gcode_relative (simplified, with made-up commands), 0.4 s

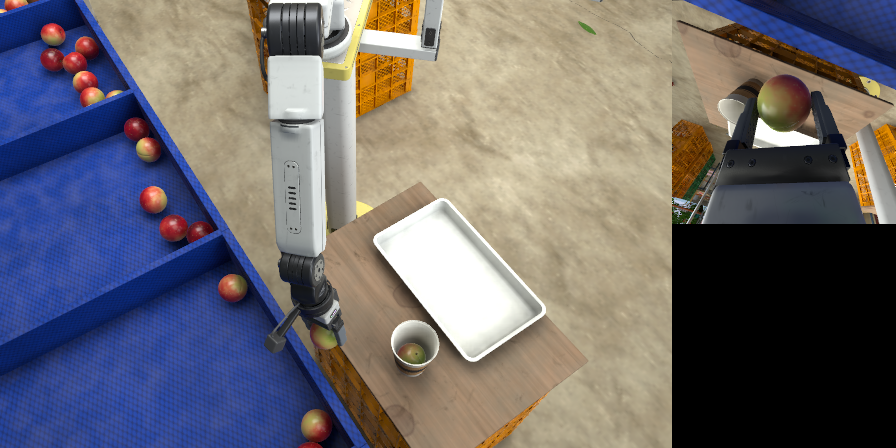R 638 129 169, 12 18 -98, -34 -92 -21, 57. Camera 1019 265 1151, -52 -14 -84, -22 98 -3

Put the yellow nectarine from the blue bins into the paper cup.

G91 G1 X-27.2 Y82.7 Z-4.1 A-7.1 B-13.7 C19.0 S55.5
